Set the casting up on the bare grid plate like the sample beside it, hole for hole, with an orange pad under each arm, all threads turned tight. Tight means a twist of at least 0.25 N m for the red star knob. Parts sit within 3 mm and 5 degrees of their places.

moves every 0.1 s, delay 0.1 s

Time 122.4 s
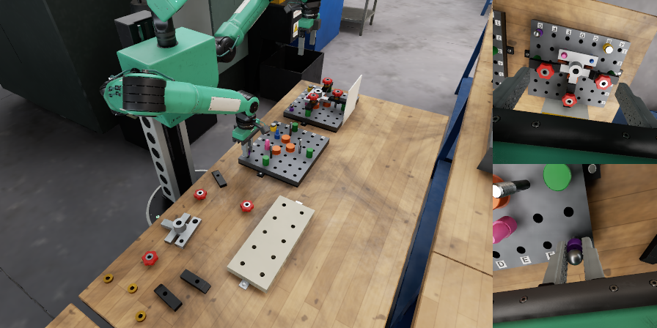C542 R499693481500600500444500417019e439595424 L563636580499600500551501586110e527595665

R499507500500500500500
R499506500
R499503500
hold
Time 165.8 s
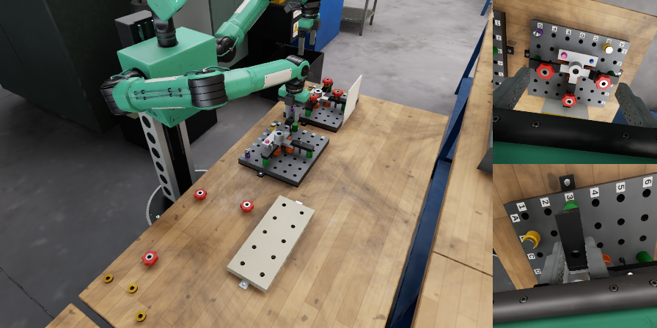C542 R544679513500600500584500445026e473609454 L563636580498600500551501586110e527595665

hold
R499498500
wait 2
R498501500500499500500
R499503500
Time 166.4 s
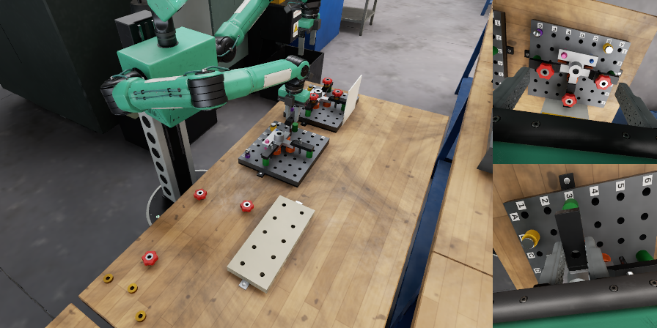C542 R544679513500600500584500446026e473609454 L563636580498600500551501586110e527595665

R499504500
R499505499
R498507499
R498509500
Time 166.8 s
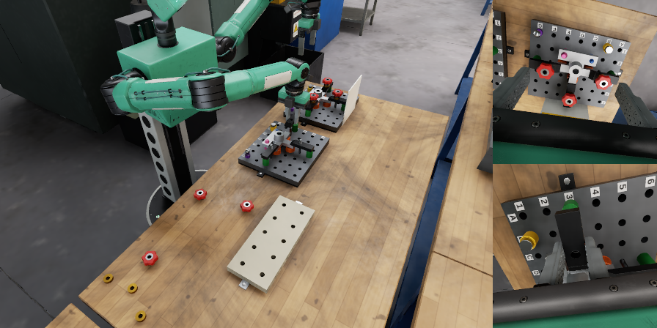C542 R544681513500600500584500446026e474611454 L563636580498600500551501586110e527595665

R499510500
R498510500
R498508500
R499507500
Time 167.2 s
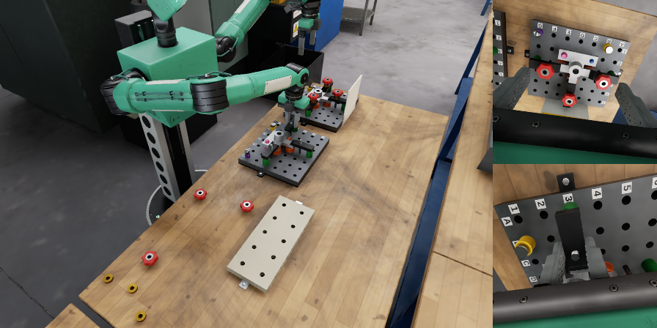C542 R544687513500600500584500446026e474613454 L563636580498600500551501586110e527595665

hold
hold
R498498500500500500500
hold
R499499499500500500510
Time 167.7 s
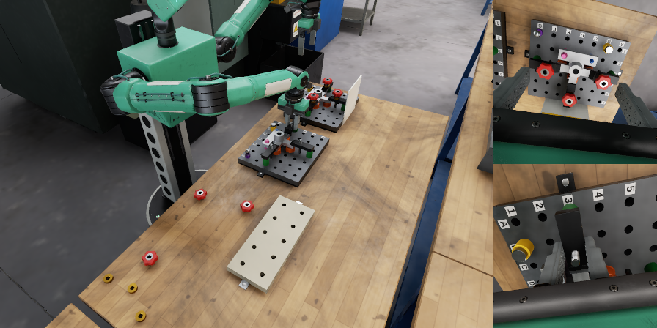C542 R544688513500600500584500446026e475614454 L563636580498600500551501586110e527595665

R499499499500500500509
R498497500
R498487500
R498476499
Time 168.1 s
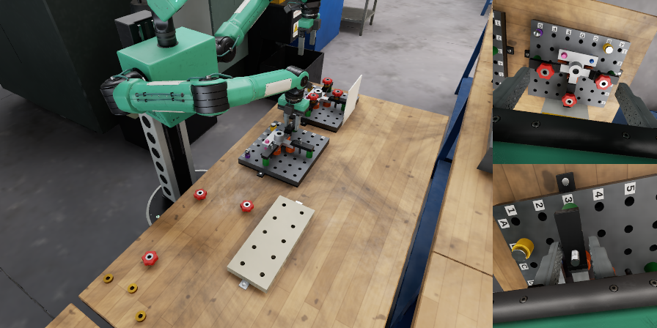C542 R544687513499600500584500446035e474613454 L563636580498600500551501586110e527595665

R493474492
R486478483500500500508
R477488470e481489473
R471495461500500500513e474491464
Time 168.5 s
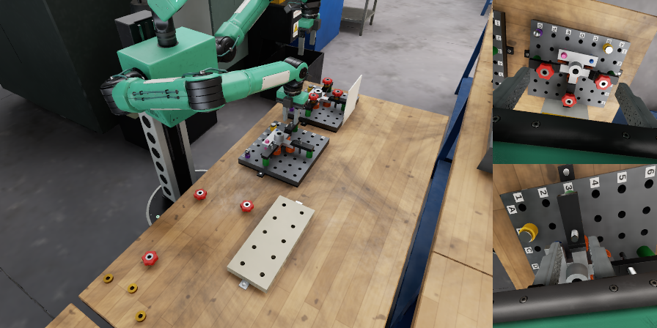C542 R540678508500600500584500446035e468607446 L563636580498600500551501586110e527595665

R468498457e470495461
R467500456500500500517e468497462
R467499457
R467499457
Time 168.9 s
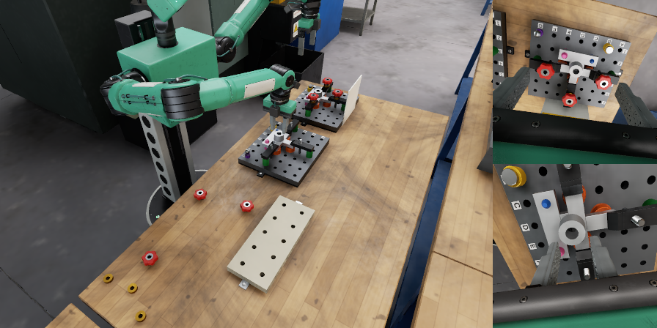C542 R526677489500600500584500446052e453605429 L563636580498600500551501586110e527595665

R467500457500500501500
R467500456
R467499456
R467499457e458501475
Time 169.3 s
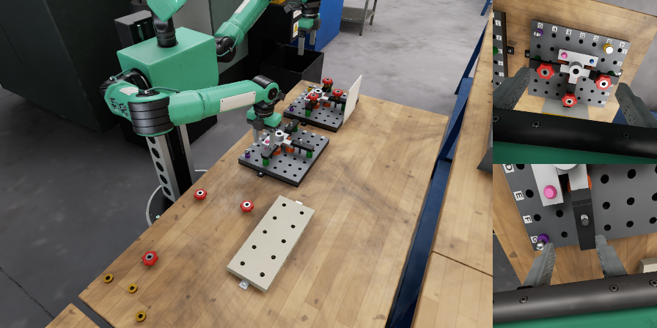C542 R511677471500600500584500446052e434606416 L563636580498600500551501586110e527595665

R467499457e457501478
R468499457e455504479
R467499456e454506481
R467499457e454507484
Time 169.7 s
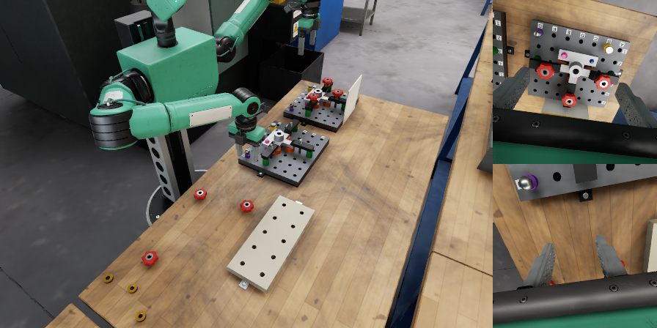C542 R496677452500600500584500446052e413607407 L563636580498600500551501586110e527595665

R467500457e454508487
R467500457e454509489
R468499456e456509492
R468499456e455510494
